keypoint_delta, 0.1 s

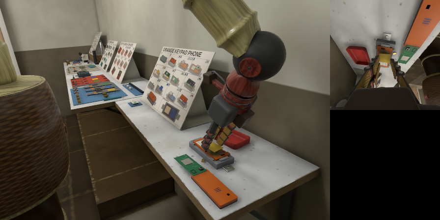R 113 291 499, -15 86 49, -82 17 -55, 33. Base. Camera 1112, -2 36 93, 100 6 0

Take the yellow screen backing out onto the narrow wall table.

R454494494512507488516505498 B500500500
